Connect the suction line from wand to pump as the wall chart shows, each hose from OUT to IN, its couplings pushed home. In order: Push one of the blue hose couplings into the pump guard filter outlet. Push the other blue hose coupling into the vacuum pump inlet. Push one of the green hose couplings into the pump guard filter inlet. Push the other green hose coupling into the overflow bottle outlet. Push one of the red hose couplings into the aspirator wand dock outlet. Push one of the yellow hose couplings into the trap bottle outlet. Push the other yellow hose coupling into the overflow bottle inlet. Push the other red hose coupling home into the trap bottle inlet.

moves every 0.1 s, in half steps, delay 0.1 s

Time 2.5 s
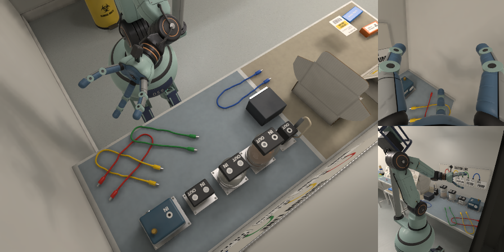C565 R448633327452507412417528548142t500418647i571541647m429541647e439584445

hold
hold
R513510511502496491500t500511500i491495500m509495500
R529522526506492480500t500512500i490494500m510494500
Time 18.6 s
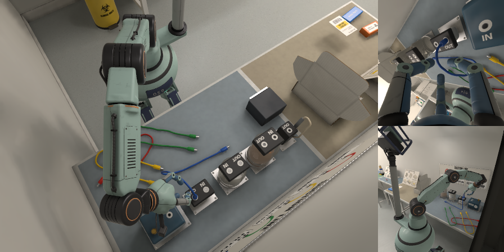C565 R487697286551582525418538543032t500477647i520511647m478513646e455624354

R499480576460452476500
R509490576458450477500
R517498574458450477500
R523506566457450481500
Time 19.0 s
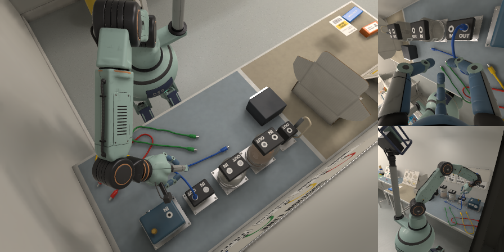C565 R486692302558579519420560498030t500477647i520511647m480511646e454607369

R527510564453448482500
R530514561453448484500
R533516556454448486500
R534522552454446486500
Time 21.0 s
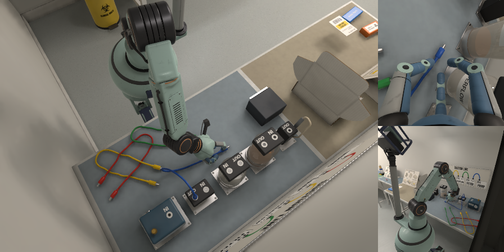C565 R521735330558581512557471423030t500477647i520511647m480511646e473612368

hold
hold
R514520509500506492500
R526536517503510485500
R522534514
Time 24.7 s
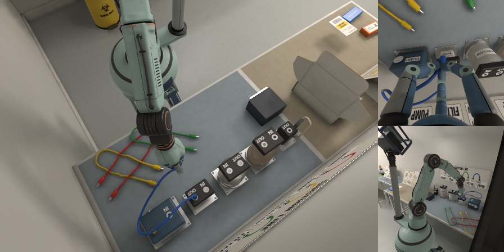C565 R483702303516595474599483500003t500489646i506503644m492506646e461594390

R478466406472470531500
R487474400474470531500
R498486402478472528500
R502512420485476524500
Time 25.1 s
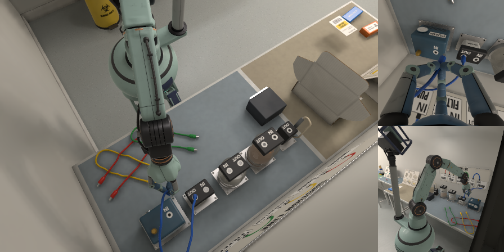C565 R477694283503591458597508523003t500489646i506503644m492506646e462597385

R502538448494484520500
R502540475498490511500
R500532492499496504500
R498516500t500505498i496498498m507494496
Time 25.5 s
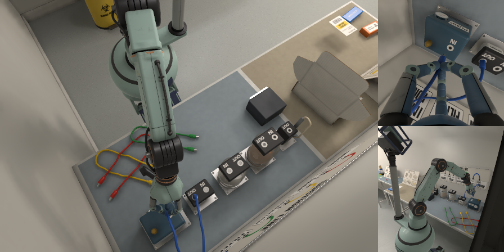C565 R477699270496588452591523535003t500489646i506503644m492506646e465603376

Rt500504499i497499499m505495497
hold
Rt500504498
Rm506494497
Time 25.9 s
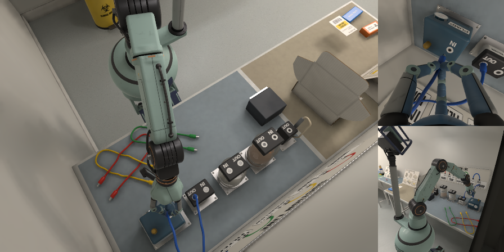C565 R477701270496588452590524535003t500489646i506503645m492507646e465604375

hold
hold
hold
Rm506495496
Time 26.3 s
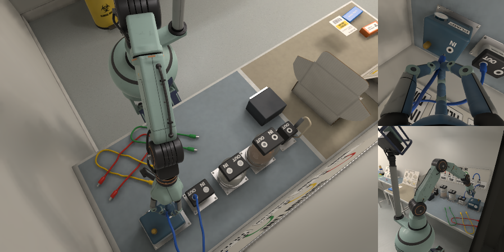C565 R477701270496588452591524535003t500489646i506503645m492506647e465604375

R498504500503500497500
R497512503509498494500
R495516503514498489500
R495518503515500486500
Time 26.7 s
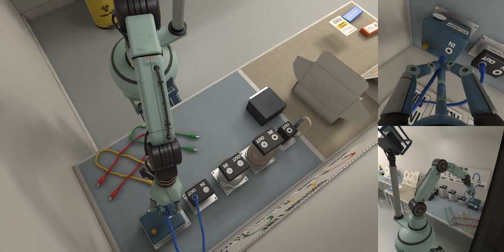C565 R477702271498589455591521536003t500489646i506503645m492506647e465605374

R496516501512500489500
R502514498
R503510495
R505510495
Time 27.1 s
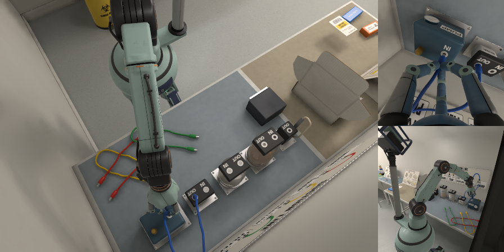C565 R476706271504592462592511538003t500489646i506503645m492506647e463607371

R503510497
R500512500
R498510500
R498508500t500505498i496498498m507495496
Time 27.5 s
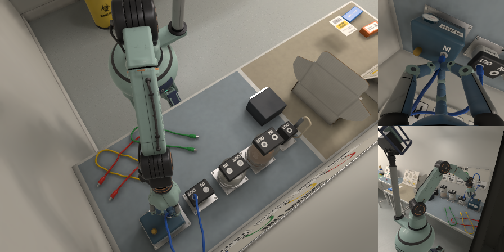C565 R477708270504592462592511538003t500489646i506503645m492506646e464608369

hold
hold
R500512502
R500520502
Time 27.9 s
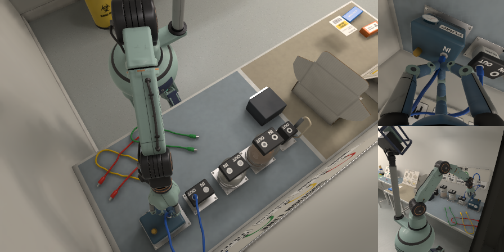C565 R477708270504592461592511538002t500489646i506503645m492506646e464608369

R500524502
R500524500
R500530502
R498534502
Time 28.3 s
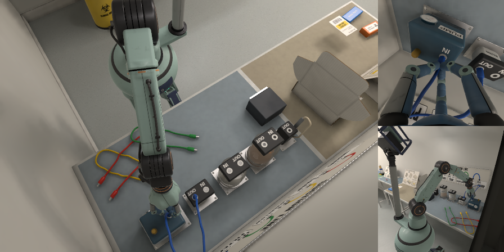C565 R477710271505592460592512538002t500489646i506503645m492506646e464609369

R498534500
R500528498
hold
hold
R498512500t500503499i498499499m506496497
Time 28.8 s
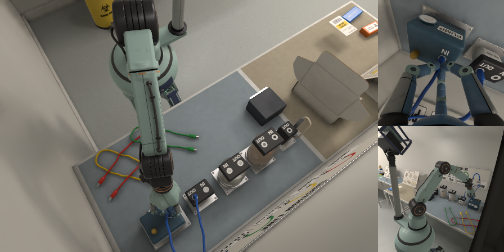C565 R477712271505592460592512538003t500489646i505503644m491506646e464609368

R498500500t500497500i505503501m499500499
R498494500t500490501i512507502m492504500
R500492500t500488501i514508502m489505500
R500486500m489505500
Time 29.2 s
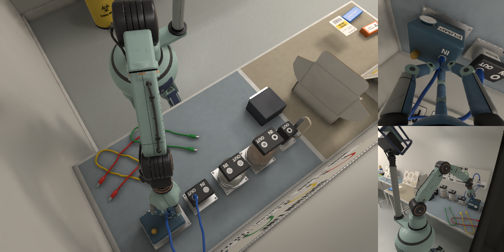C565 R477711271504592462592511538009t500486646i509505645m489507646e464609369

R500482502m494503500
R501472514
R502464528502504498500
R502462545503526485500
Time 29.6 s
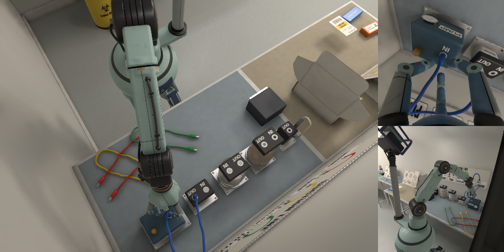C565 R477707272504592462592511538030t500477647i519511646m480512646e463607371

R504468554506548474500
R503482557511556469500
R502496555515558468500
R501506549516560470500
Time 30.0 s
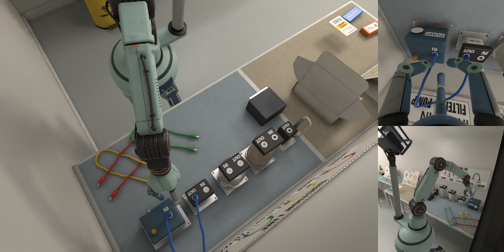C565 R478700283509593464599494510030t500477647i519511647m480512646e462599380

R502510545516560472500
R502514543518558471500
R501516541520558471500
R503518538520560473500
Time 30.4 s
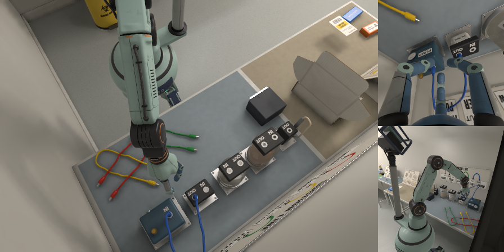C565 R478702293516594469589473464030t500477647i519511647m480512646e461596385

R502518536521560475500
R500518535521558477500
R500518535521560477500
R502518534521560477500
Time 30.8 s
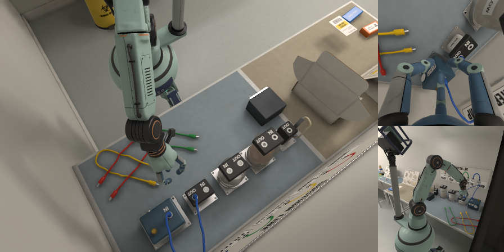C565 R479706301523594475558466426030t500477647i519511647m480512646e460595386

R502518534524560478500
R500518535524560478500
R500518535524560478500
R502516534526560480500
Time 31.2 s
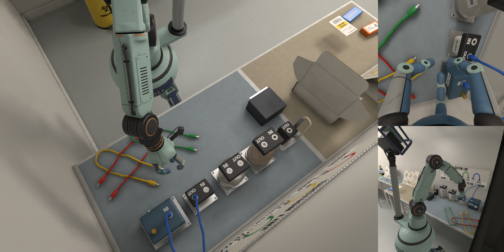C565 R479710309529593479513474404030t500477647i519511647m480512646e459595387

R502516534527560482500
R502518534527560482500
R500518537528560481500
R500518537528562481500
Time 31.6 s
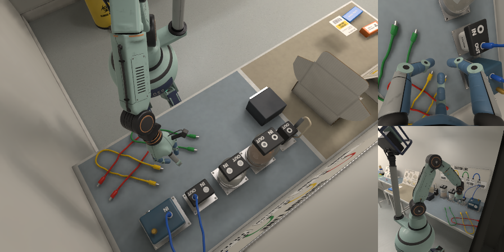C565 R480714317535592482466495406030t500477647i519511647m480512646e458594388

R502518534529560483500
R502520536529558485500
R503522538531558485500
R505526538531560485500
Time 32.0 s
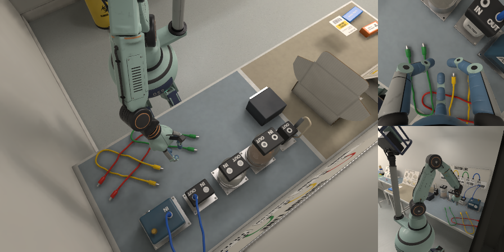C565 R480718325540590485429520433030t500477647i519511647m480512646e457594388

R506528536534558486500
R508534533536558488500
R511540530536556488500
R515542521533548490500
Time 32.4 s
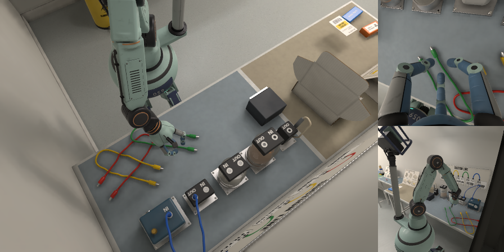C565 R481725333545589489412542477030t500477647i519511647m480512646e457596385

R515542511527538494500
R513534503516522496500
R510526500
R506514501
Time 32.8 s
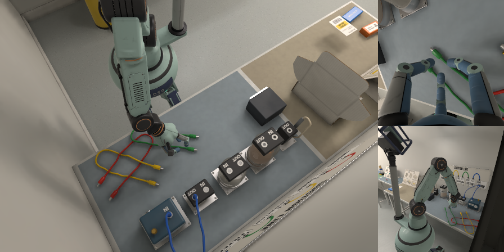C565 R485733336547588493413548511030t500477647i519511647m480512646e458601378

hold
R500500500500500500500
R500500500
hold
hold
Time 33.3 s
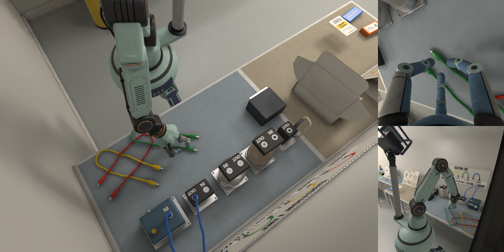C565 R485735336547588493413548512030t500477647i519511647m480512646e459602376

R516516500500510492500
R531530499498518484500
R526530496497514488500
R512522497t500506500i496498500m504498500
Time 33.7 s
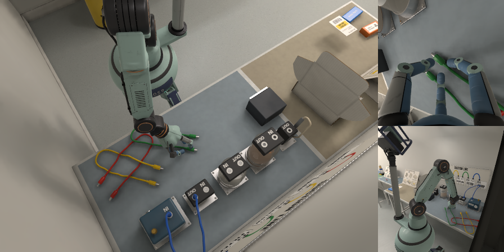C565 R490739335553584489418554518030t500477647i519511647m480512646e460605373

R504514501
R500512500t500506499i496498500
R500512500t500506500i496497500m504498500
R500510500t500505500i496497500m504498500
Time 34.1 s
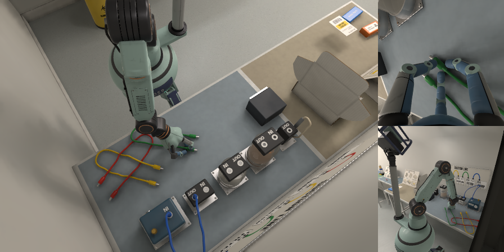C565 R491743335553584488418555519021t500483647i516509647m483510646e460608369

R500508500t500505500i496498500m504498500
R500510500t500500499i496498500m504498500
Rt500500499i495498500m504498500
Ri496498500m504498500
